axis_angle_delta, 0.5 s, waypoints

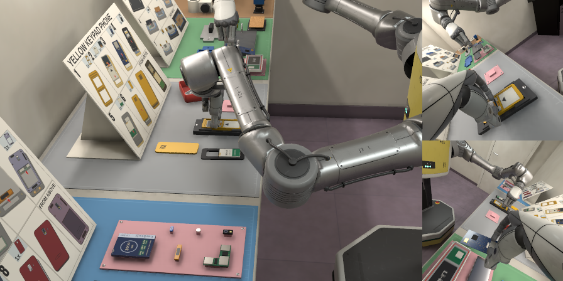R 622 -318 100, -12 0 -99, 0 100 0, 8, tips 17 34 123, 18 67 124, 7 48 68, -11 47 60. L 635 28 25, -3 -2 -100, 1 100 -3, 5, tips 17 -35 122, 18 -67 124, 7 -47 79, -11 -44 70. Base. Camera 467 1250 740, 13 -84 -53, -99 -13 -4

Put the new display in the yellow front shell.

right position: 0.5 7.8 -0.8; rotation: 0.12 0.97 -0.21 2.3; gripper: 0.0; thumb: 0.0 1.5 -0.5; index: 0.3 -1.4 -0.7; middle: 0.0 0.1 0.0; ring: 0.0 0.0 0.0
left position: -0.4 1.1 3.7; gripper: 1.6; thumb: -0.1 0.8 0.0; index: -0.1 -0.8 0.0; middle: 0.0 0.0 0.0; ring: 0.0 0.0 0.0
base: 0.0 0.0 0.0
